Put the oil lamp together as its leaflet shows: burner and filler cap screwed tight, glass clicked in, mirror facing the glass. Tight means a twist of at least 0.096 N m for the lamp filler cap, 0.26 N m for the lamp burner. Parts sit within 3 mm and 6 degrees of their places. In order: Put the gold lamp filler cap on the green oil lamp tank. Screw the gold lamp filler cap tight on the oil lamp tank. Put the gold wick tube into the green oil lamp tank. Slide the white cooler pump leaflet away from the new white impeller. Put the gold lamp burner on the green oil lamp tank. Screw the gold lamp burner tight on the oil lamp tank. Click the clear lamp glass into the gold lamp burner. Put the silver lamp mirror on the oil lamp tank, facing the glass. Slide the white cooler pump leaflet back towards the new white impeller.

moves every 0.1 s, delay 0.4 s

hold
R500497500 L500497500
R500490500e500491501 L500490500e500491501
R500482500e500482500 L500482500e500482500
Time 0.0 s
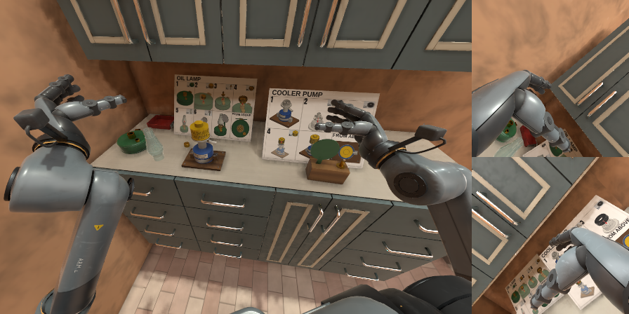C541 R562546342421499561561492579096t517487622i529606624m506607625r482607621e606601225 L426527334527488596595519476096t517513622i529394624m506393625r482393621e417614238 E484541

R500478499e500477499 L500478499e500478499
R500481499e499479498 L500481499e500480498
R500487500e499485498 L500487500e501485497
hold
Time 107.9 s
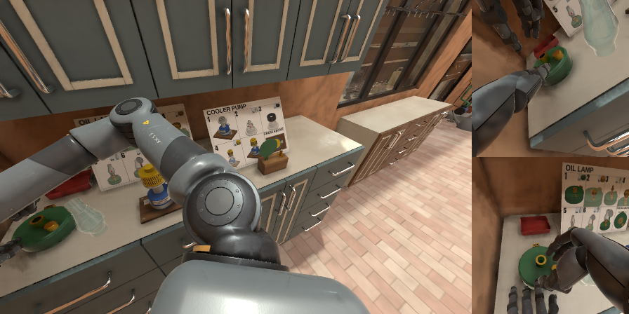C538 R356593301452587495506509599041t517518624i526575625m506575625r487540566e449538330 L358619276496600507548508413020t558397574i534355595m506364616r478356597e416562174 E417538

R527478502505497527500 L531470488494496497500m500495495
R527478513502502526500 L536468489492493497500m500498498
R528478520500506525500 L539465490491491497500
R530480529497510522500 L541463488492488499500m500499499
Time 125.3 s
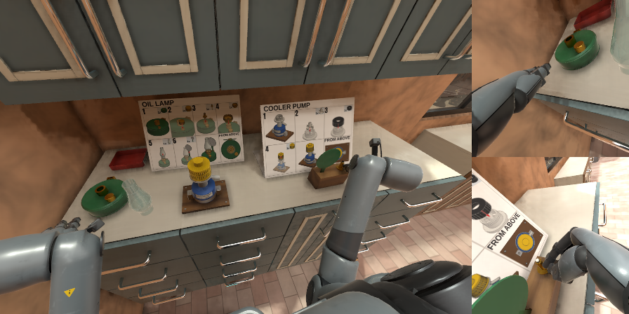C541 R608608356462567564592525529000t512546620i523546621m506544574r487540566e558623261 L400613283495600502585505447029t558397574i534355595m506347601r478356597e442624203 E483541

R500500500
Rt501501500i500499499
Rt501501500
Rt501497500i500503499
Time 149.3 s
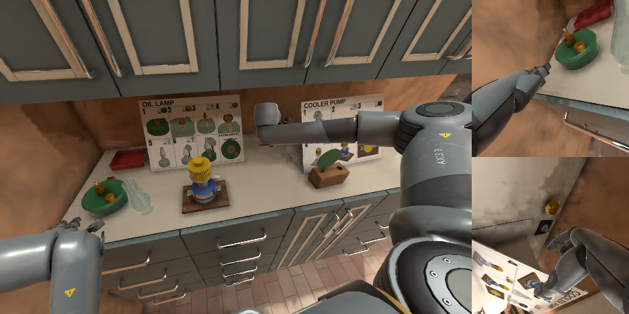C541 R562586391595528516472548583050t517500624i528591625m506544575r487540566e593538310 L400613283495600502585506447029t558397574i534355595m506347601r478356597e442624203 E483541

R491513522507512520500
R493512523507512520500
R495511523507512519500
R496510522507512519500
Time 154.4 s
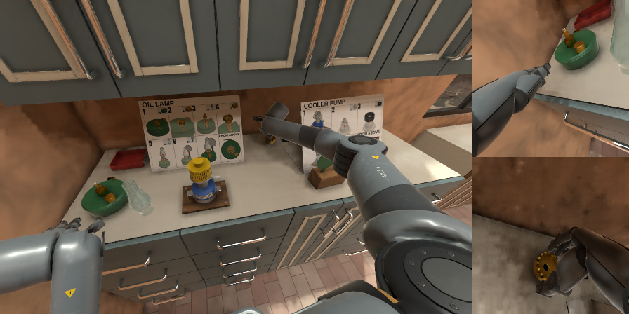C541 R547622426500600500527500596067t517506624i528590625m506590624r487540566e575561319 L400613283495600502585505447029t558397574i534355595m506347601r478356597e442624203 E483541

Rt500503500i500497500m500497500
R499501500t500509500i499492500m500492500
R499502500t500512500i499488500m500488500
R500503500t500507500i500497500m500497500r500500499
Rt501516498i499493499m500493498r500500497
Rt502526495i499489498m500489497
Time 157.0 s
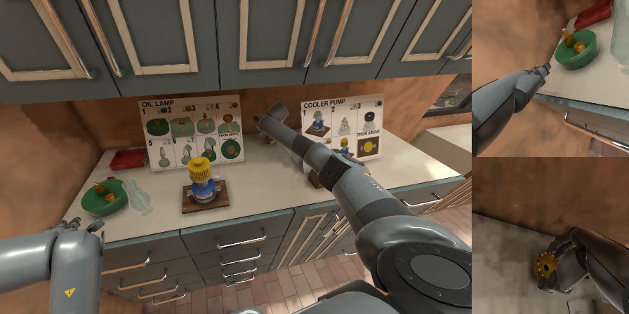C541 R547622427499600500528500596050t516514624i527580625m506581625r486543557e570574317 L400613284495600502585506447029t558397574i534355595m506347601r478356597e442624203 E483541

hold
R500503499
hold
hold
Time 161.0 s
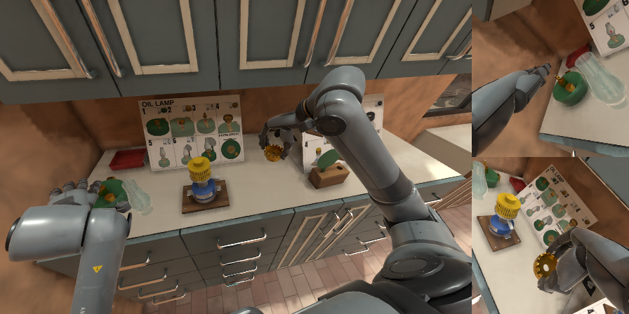C541 R531573340500600500434500575050t516514624i527580625m506581625r486543557e603587289 L408594302470594516563532429029t558397574i534355595m506347601r478356597e432623216 E483541

L523470520505510515500
L526476518505511513500
L530483517504511509500
L533491516502510502500
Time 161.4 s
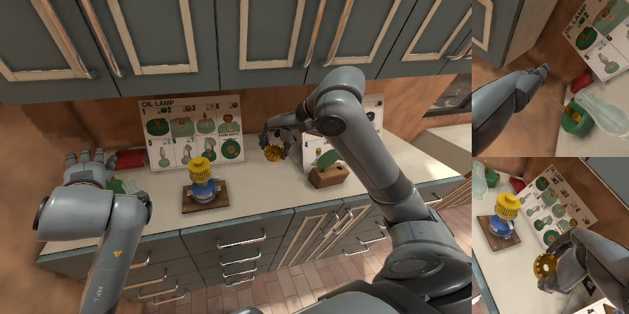C541 R531573340500600500434500575050t516514624i527580625m506581625r486543557e603587289 L415579313453584528541549423029t558397574i534355595m506347601r478356597e428620227 E483541

L535497515500511495500e511497519
L538503515498511492500e514499515
L541507514498511492500e510498512
L542509513499511492500e506497509
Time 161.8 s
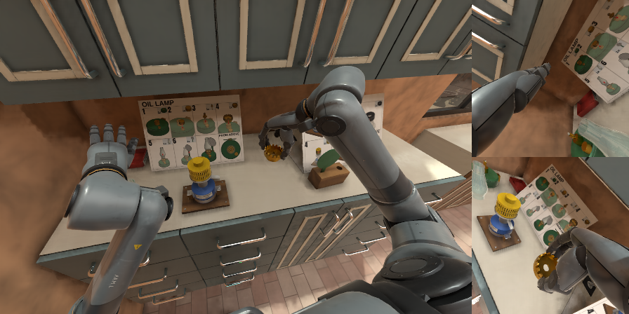C541 R531573340500600500434500575050t516514624i527580625m506581625r486543557e603587289 L427570321445573540521559422029t558397574i534355595m506347601r478356597e424617236 E483541

L541510512499511492500e505498508
L541511510498511492500e500496509
L541512508498510492500e498496508
L540514506496509493500e503497507
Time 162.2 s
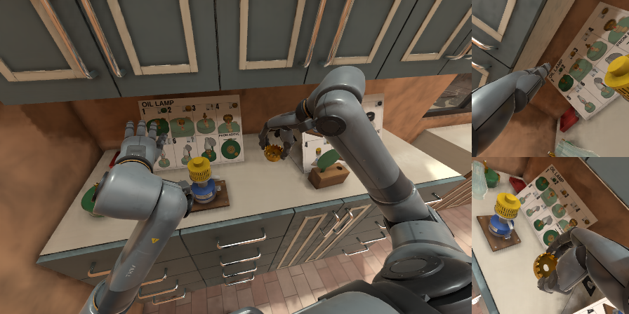C541 R531573340500600500434500575050t516514624i527580625m506581625r486543557e603587289 L444572328460579546514555418029t558397574i534355595m506347601r478356597e429616243 E483541

L541516503495509494500e501495510
L541517500494509494500e495492513
L540519497493508494500e497493512
L540519496492508494500e500493511
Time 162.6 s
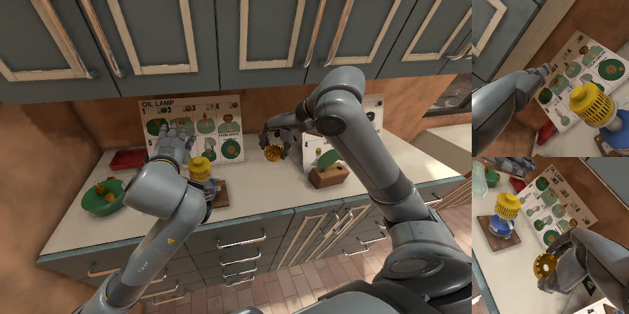C541 R531573340500600500434500575050t516514624i527580625m506581625r486543557e603587289 L463577332476584549507551415029t558397574i534355595m506347601r478356597e430614247 E483541

L539520495492508495500e502494509
L538522493493508495500e500494508
L535524491493507495500e499496506
L532526489491505496500e500495508
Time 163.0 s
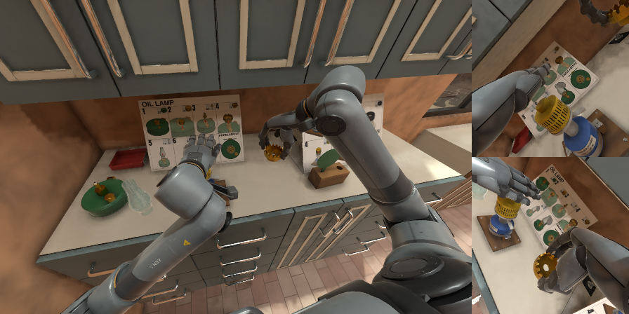C541 R531573340500600500434500575050t516514624i527580625m506581625r486543557e603587289 L481585332489590542500543409029t558397574i534355595m506347601r478356597e429612252 E483541

L531528487489503498500e503493512
L528531485488502500500e501491513
L527532484488502500500e500490512
L523531484489502500500e501492510
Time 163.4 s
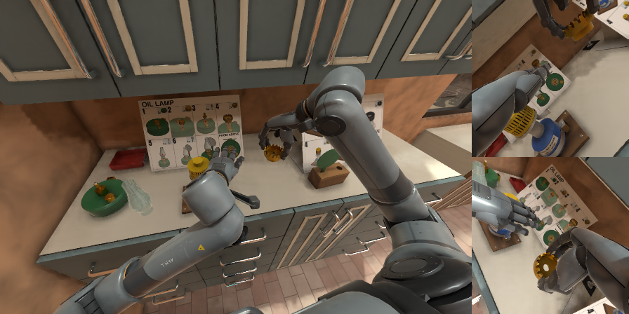C541 R531573340500600500434500575050t516514624i527580625m506581625r486543557e603587289 L497595329499595532492532406029t558397574i534355595m506347601r478356597e429609255 E483541

L520527485490502500500e502494508
L516522488492502500500e501493508
L512516492495501500500e502496505
L506509495497500499500e502500501
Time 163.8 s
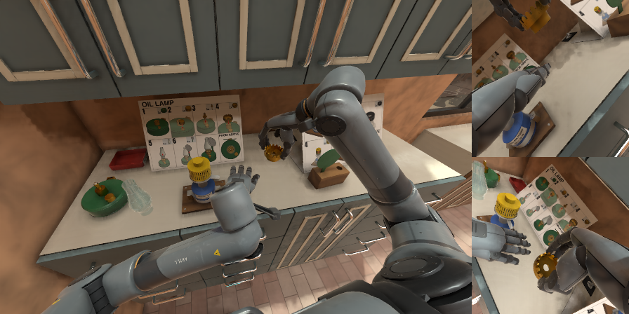C541 R531573340500600500434500575050t516514624i527580625m506581625r486543557e603587289 L509609322500599516490516402029t558397574i534355595m506347601r478356597e430606260 E483541

hold
hold
hold
hold
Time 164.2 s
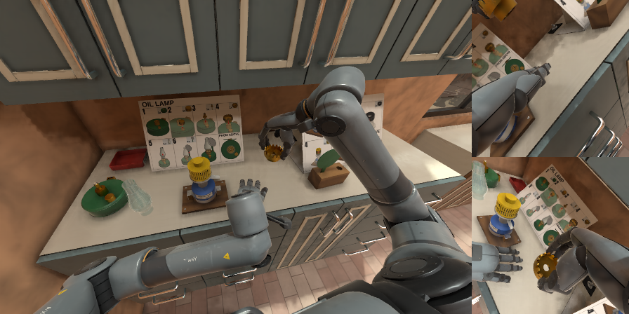C541 R531573340500600500434500575050t516514624i527580625m506581625r486543557e603587288 L515618317500600506488506401029t558397574i534355595m506347601r478356597e431603264 E483541

hold
B500500496
L500500500 B500500483
B500500465
R502499499 L502500500 B500500448
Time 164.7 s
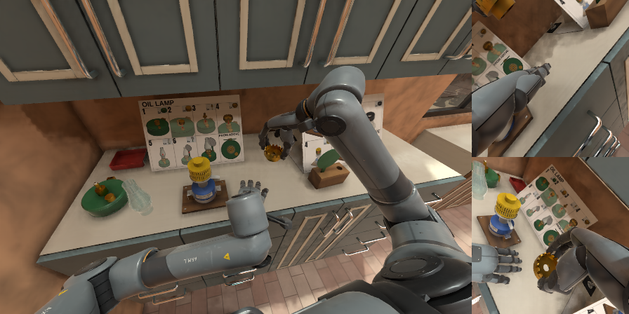C541 R531573340500600500434500575050t516514624i527580625m506581625r486543557e603587289 L516618317500600505488505401029t558397574i534355595m506347601r478356597e431603264 E483541

B500500437
R502500499 L502500499500501501500 B500500432
B500500434
B500500443
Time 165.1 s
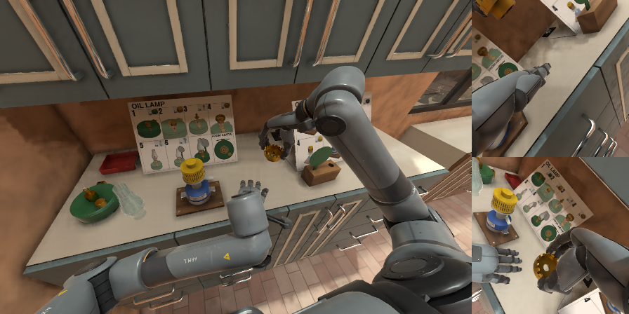C541 R531573340500600500434500575050t516514624i527580625m506581625r486543557e602587290 L516618317501600505488505401029t558397574i534355595m506347601r478356597e431603262 E483541

R499499500 L499499500 B500500455
B500500471
B498500488
R497500500 L498500500 B489500499
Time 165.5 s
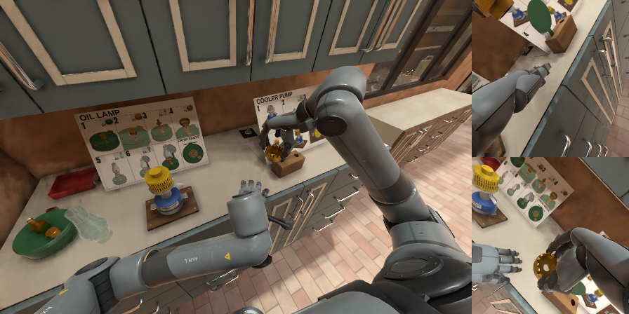C541 R531573340500600500434500575050t516514624i527580625m506581625r486543557e601587290 L516618317500600505487505401029t558397574i534355595m506347601r478356597e430603262 E483541

B474500503
B460500502
L502497494501499500500 B451500500
R503497495501500500500 B450500500
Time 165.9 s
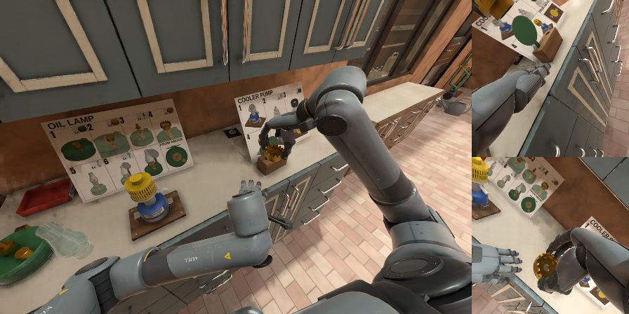C542 R531573340500600500434500575050t516514624i527580625m506581625r486543557e603587288 L516618317500600505487505401029t558397574i534355595m506347601r478356597e431603264 E483541

R501499499 B457500500
B470500500
B486500500
B498500505
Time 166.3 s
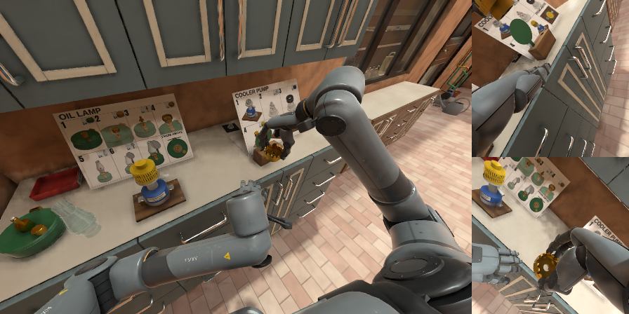C541 R531573340500600500434500575050t516514624i527580625m506581625r486543557e602587292 L516618317500600505488505401029t558397574i534355595m506347601r478356597e430603267 E483541

B501500512
B501500523
R499499498 L499499498 B500500532
L499499498 B500500541
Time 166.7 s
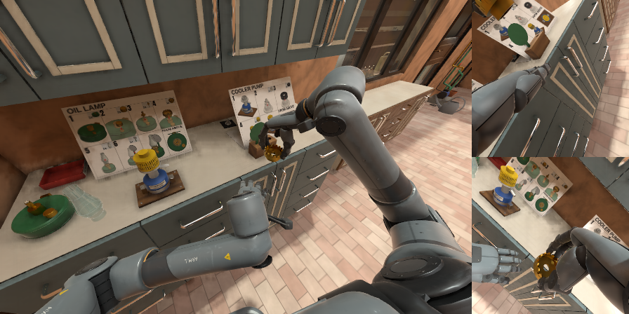C541 R531572340500600501434500575050t516514624i527580625m506581625r486543557e603587290 L516618317500600506488505401029t558397574i534355595m506347601r478356597e431603265 E483541

L498500500 B500500548
R499500501 B500500555
R499500501 B500500562
B500500568
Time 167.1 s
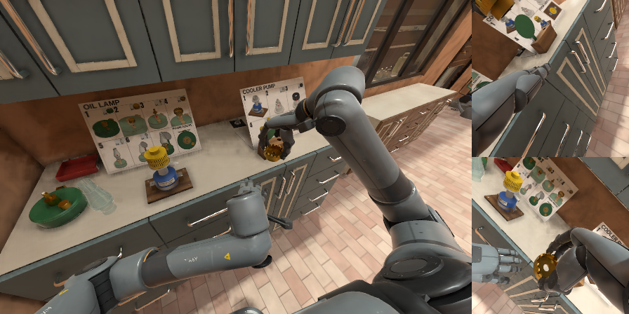C541 R531573340500600500434500575050t516514624i527580625m506581625r486543557e604587287 L515618317500600505488505401029t558397574i534355595m506347601r478356597e432603265 E483541

R499499499 B500500573
R499500500500499500500 B500500578
R499500500 L499500500 B500500581
B500500583
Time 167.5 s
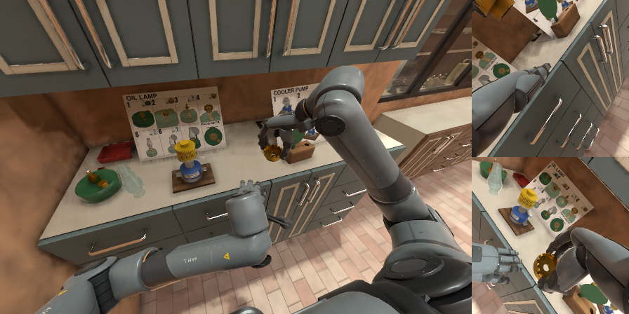C541 R531573340500600500434500575050t516514624i527580625m506581625r486543557e605587286 L515618317500600505488505401029t558397574i534355595m506347601r478356597e432603265 E483541

B500500584
B500500585
B500500584
B500500582
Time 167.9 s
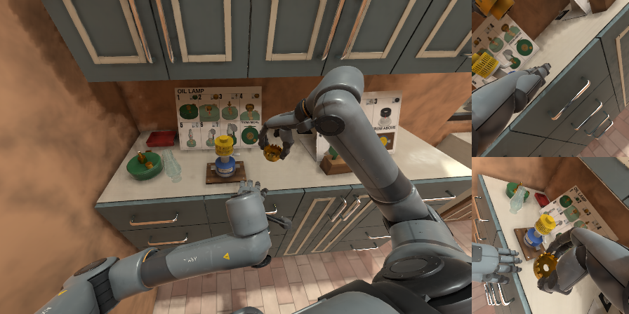C541 R531573340500600500434500575050t516514624i527580625m506581625r486543557e605587286 L515618317500600505488505401029t558397574i534355595m506347601r478356597e433603266 E483541

B500500578
B500500574
B500500569
B500500564
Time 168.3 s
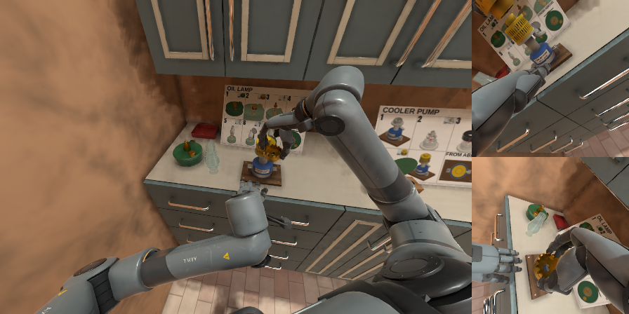C541 R531573340500600500434500575050t516514624i527580625m506581625r486543557e605587286 L515618317500600505488505401029t558397574i534355595m506347601r478356597e433603266 E483541

B500500557
B500500549
L501500500 B500500541
B500500532
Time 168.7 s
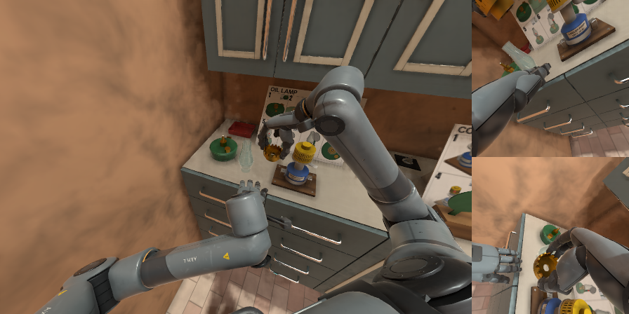C541 R531573340500600500434500575050t516514624i527580625m506581625r486543557e605587287 L515618317500600505488505401029t558397574i534355595m506347601r478356597e432603265 E483541

R502500500 B500500524
L501499499 B500500515
R502499499500501500500
R501499499 L501500500
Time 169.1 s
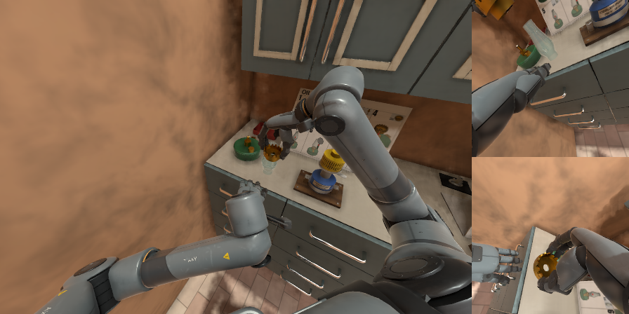C541 R531573340500600500434500575050t516514624i527580625m506581625r486543557e604587288 L515618317500600505488505401029t558397574i534355595m506347601r478356597e432603264 E483541

L501500500
hold
hold
hold
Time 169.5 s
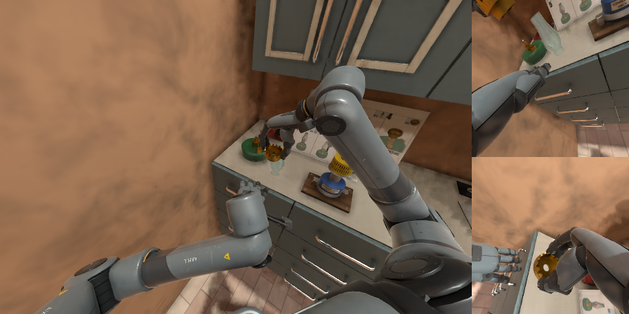C541 R531573340500600500434500575050t516514624i527580625m506581625r486543557e603587289 L515618317500600505488505401029t558397574i534355595m506347601r478356597e431603264 E483541

R498503512500502500500 L497497512498506500500
R495506525500504501500 L493495527497513501500
R492508539500507501500 L488495542496519501500
R491509548501510501500 L485494551495523501500
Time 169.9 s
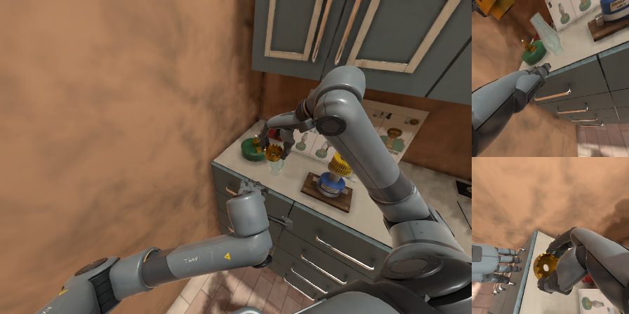C541 R531573340500600500434500575050t516514624i527580625m506581625r486543557e603587289 L516618317500600505488505401029t558397574i534355595m506347601r478356597e431603264 E483541

R491510554501513501500 L483493557496526499500
R492511557501514501500 L482493559497527497500
R492514558501515500500 L482494557499527496500
R494517557502515499500 L483494554501525495500
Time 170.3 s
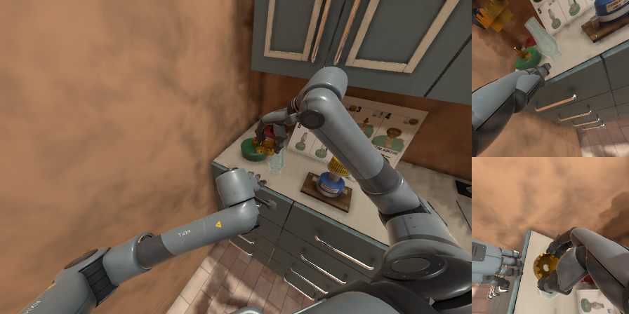C541 R528575352499600499440500580050t516514624i527580625m506581625r486543557e602585292 L512616330499600500467500406029t558397574i534355595m506347601r478356597e428599267 E483541

R497519553502514499500 L485497546504521495500
R499519548502512499500 L486500537506517496500
R501517541501510500500 L489502527505512498500
R501514533501508500500 L491502519504508499500
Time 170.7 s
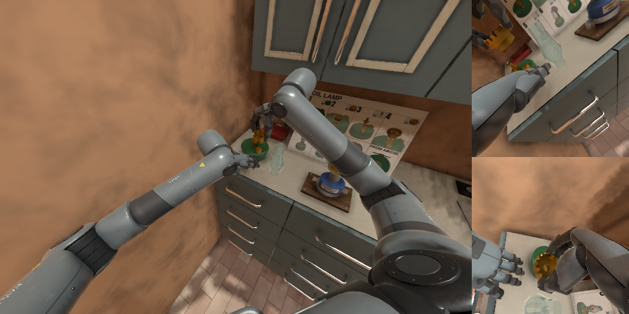C541 R525581376499600499458500591050t516514624i527580625m506581625r486543557e594581302 L505613354500600496433497426029t558397574i534355595m506347601r478356597e426588275 E483541

R501510525502506499500 L495501510
R501507518502504499500
R501503510501502500500 L500500500501500500500
L500500499
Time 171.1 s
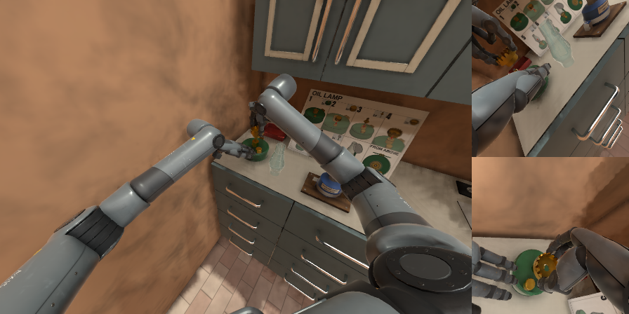C541 R525589396500600499474501596050t516514624i527580625m506581625r486543557e585579309 L500614368504600501418504443029t558397574i534355595m506347601r478356597e430580281 E483541

hold
hold
R500504501 L501507506
R500509502500500499500 L503513511
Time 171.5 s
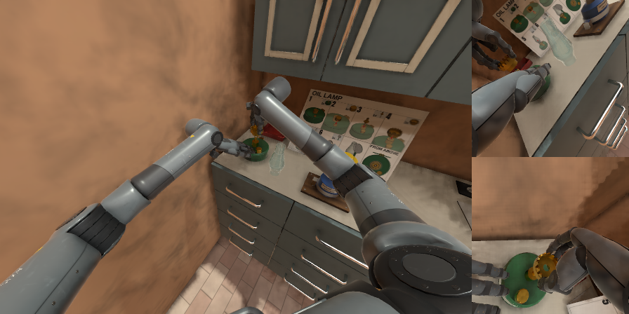C541 R525592403501600500478500598050t516514624i527580625m506581625r486543557e580578311 L499614370504600503417505445029t558397574i534355595m506347601r478356597e431579281 E483541

R500510502 L504515509
R500508501 L502513505
R500507499 L500513501
R499507499 L499513498
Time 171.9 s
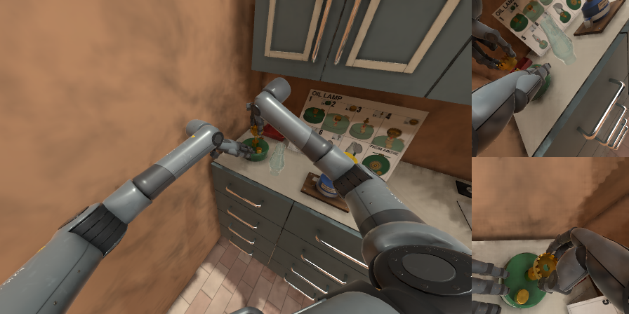C541 R525593403501600501478499598050t516514624i527580625m506581625r486543557e580578311 L499616372504600503417505445029t558397574i534355595m506347601r478356597e432579282 E483541

R499507499 L499515497r500499499
R500507501 L499517497
R501505502 Lm500504505r500501500
L500511498m500508510r500502503
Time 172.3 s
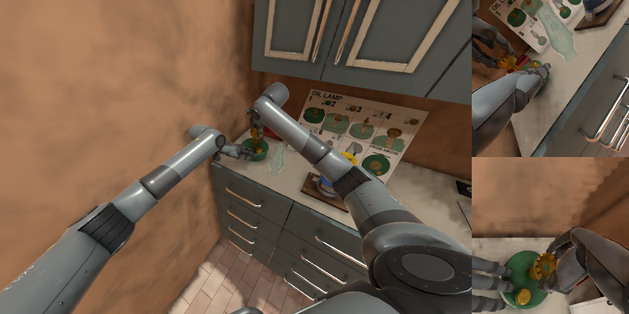C541 R525596403502600501478500598050t516514624i527580625m506581625r486543557e580580311 L500621374505600503417506445030t558397574i534355595m506345598r478355597e435580283 E483541

Lm500509512r500503504
R500501501 L500509499m500510513r501504505
Lm500511514r501505506
Lm500509511
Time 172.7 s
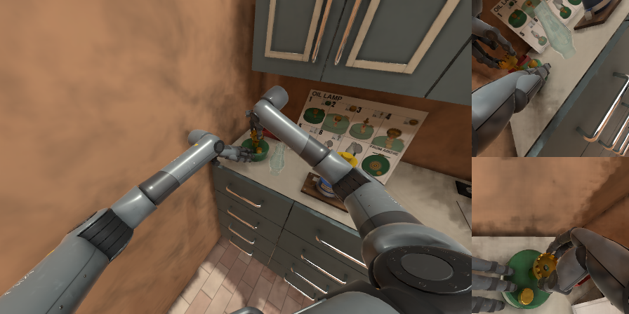C541 R525599404502600501478500598050t516514624i527580625m506581625r486543557e580581311 L500623374507600506417510445032t558397574i534355595m506341593r478352592e434582281 E483541

Lm500510512r501507507
Lm500510513r501507508
R501501502 Lm500511513
R501502503 Lm500512514r501508509
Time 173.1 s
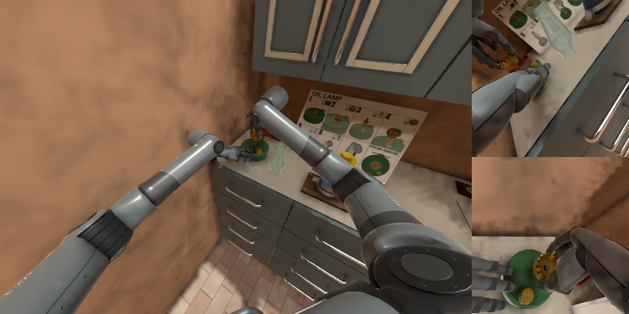C541 R525599404502600501478500598050t516514624i527580625m506581625r486543557e580581311 L500623374508599507417511445031t558397574i534355595m506342594r478353593e434583281 E483541

Lm500513514r501507507
Lm500513514r501507508
Lm500514515r501507507
R499501501 Lm500516516r501507508
L498512497
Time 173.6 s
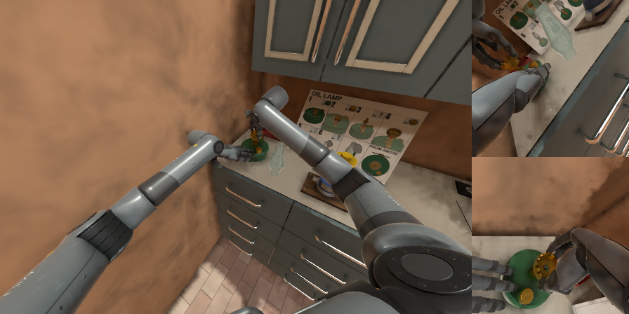C541 R525599404502600501478500598050t516514624i527580625m506581625r486543557e580581311 L500623374509599507417511445031t558397574i534355595m506343596r478354595e434583281 E483541

R499503501 Lm500517517r501507508
R499504501 Lm500517517r501506507
R500505501 Lm500518517
R500506502
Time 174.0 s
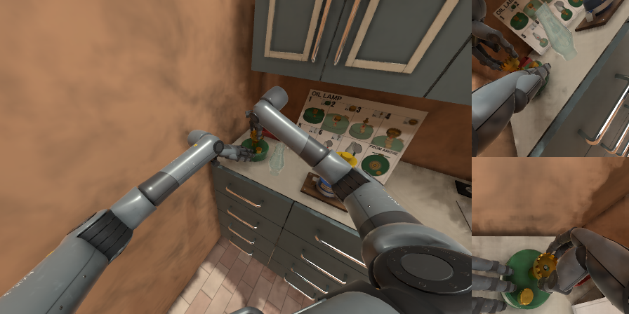C541 R525599404502600501478500598050t516514624i527580625m506581625r486543557e580581311 L500623374509599508417512445030t558397574i534355595m506344598r478356597e434583281 E483541

R500507502 Lm500519517r501506506
R500508502 Lm500519517r501505505
R501508502 Lm500519517
R501508501 Lm500519517
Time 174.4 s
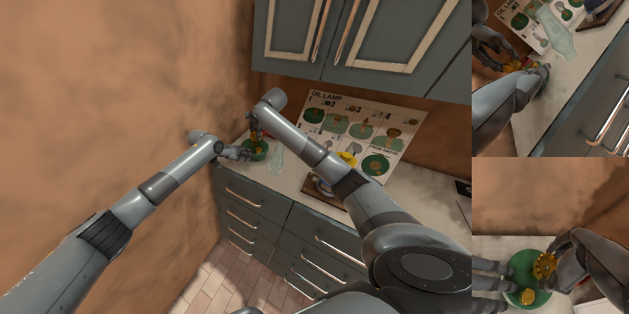C541 R524600404502600501478500598050t516514624i527580625m506581625r486543557e580581311 L500623374509599508417512445030t558397574i534355595m506345599r478356598e433583281 E483541

R500508501
R500508501 Lm500519518
Rt502522496i500489498
Lm500520518r500504504
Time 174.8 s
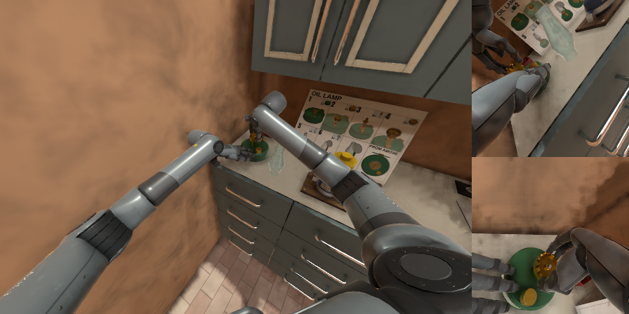C541 R524603404502600501478500598050t516514624i527580625m506581625r486543557e580582310 L500622374509599508417512445029t558397574i534355595m506346600r478357598e433583281 E483541

Rt502524496m499488498 Lm500521519
Rt503525495i500487498m499487497
R500506502t503526495i500487498m499487497 Lr500503503
R500503502i500487498m499487497 Lm500522519
R500500501i500487498m499487497
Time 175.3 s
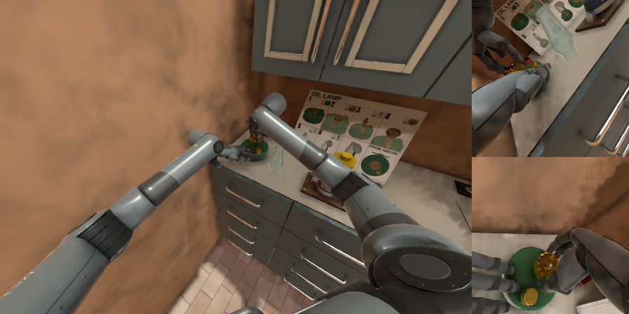C541 R524604404501600501478499598050t516514623i527580624m506581625r486543557e580583310 L500622375509599508417512445029t558397574i534355595m506346600r478357598e433583281 E483541

R500500501t503525495i500488498m499487497 Lm500522520
R500500501500501500500 Lm500522520
R500502501t503524496i500488499m499488498 Lm500523520
R500504501
R500506501
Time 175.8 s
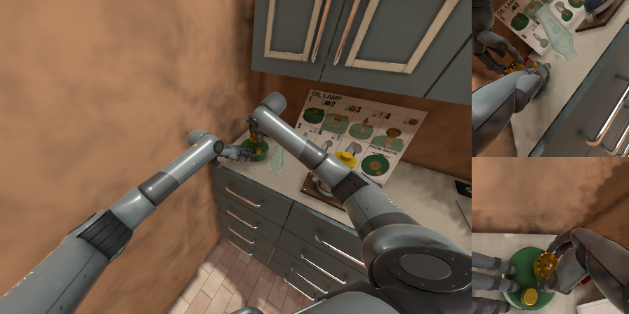C541 R524603404502600501478500598049t516514624i527580624m506581624r486543557e580583310 L501622374509599508417512445029t558397574i534355595m506346600r478357598e433583281 E483541

R500505502t502522496i500489499m499489498
R500505502i500489499m499490498 L497514498r500502502
Rt502521497i500490499m499490498 Lm500524520
Ri500490499m499490498
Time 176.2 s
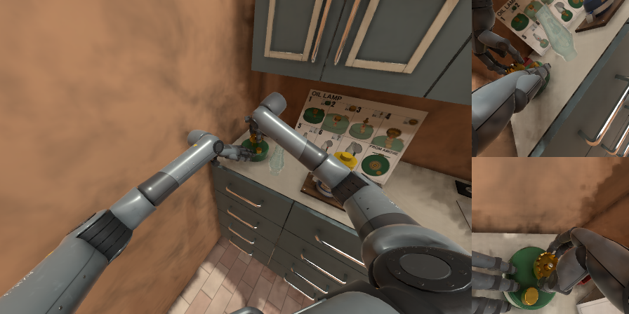C541 R524604403502600501479500598050t516514624i527580624m506581625r486543557e580583310 L500622374510599508417512445029t558397574i534355595m506346600r478357598e433583281 E483541

hold
R501505502499502500500t503529494i500486498m499486497
R501504502499510501500t504540488i499480496m499481494
R501503502499521501500i499480496m499480494 Lm500524520r500501502
R501503502499534501500t504541487i499478496m500479494
R501502502500544501500t505541487i499478496 Lr500500501
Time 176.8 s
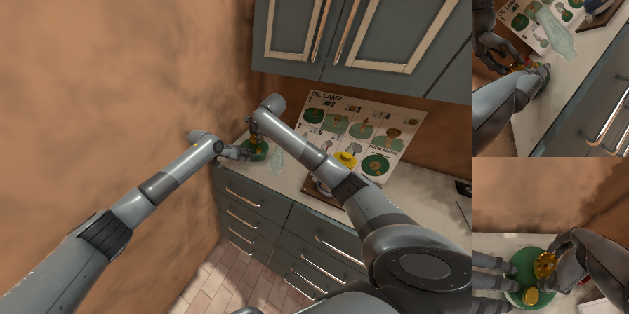C541 R524604404502600501479499598050t516514624i527580624m506581625r486543557e580583310 L501622375510599508417513445029t558397574i534355595m506347601r478357598e434583281 E483541

R501502503500548500500
R501503503500548500500t505539489i499480497m499480495 Lr500502502
R501503503500548500500t505537490i499481497m499482496e457488513 Lr501504504
R501503502500543499500t505534491i499483497m499483496 Lm500525520r500500499
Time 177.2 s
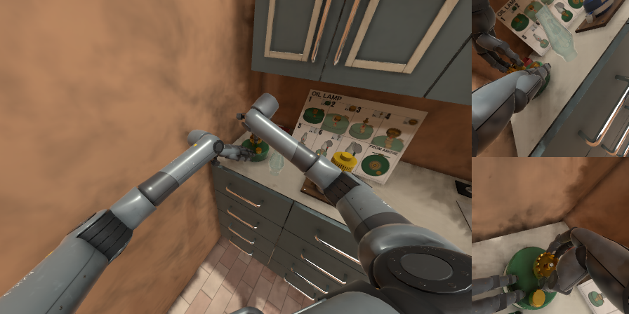C541 R525604403500600500516500599049t516515624i527580624m506580624r486543557e576584311 L501622375510599508417513445029t558397574i534355595m506347601r478357599e433583281 E483541

R500502502500525499500t504532492i499484497m499484496 Lr500501501
Rt504530493i500485498m499485497 Lr500499499
Ri500485498m499485497
Ri500485498m499485497 Lr500499499
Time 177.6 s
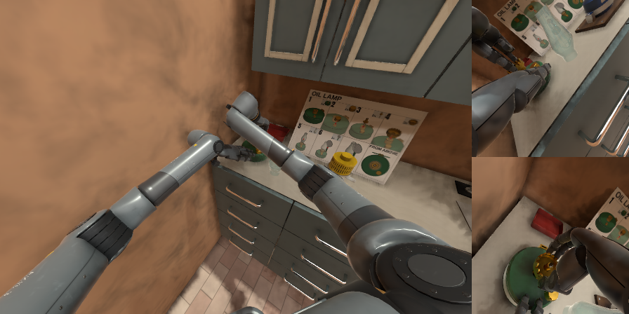C541 R525604404499600500576501565049t516514624i527580625m506580625r486543557e559583316 L501622374510599508417513445029t558397574i534355595m506347601r478357599e434583281 E483541

Rt502521497i500489499m499489498
R500503502500499500500t500506500i500497500m500497500
R499503502500496500500t500499500i500501500m500501500
R499503502500491500500t500499500i500501500
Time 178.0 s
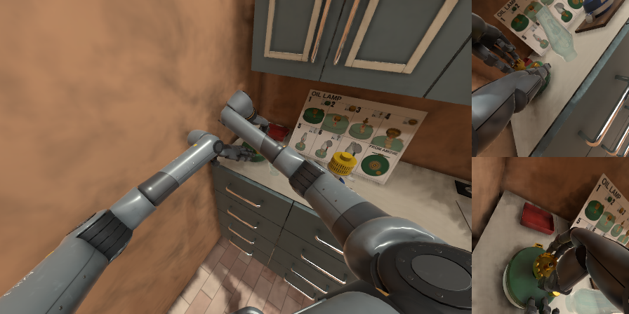C541 R525604404500600500584500554049t517514624i527580625m506580625r486543557e553580317 L501622375510599508417513445029t558397574i534355595m506347601r478356598e433583281 E483541

R499503502499483500500t500499500i500502500m500502500
R499503502499469500500t500498500i500502500m500502500
R500503502500457500500t500493500i501506500m500506500r500499502e543510489
R500502501500452500500t500493499i501506500m500508499r500499505
R500501500499450500500t500495500i500503500m500505500r500499505
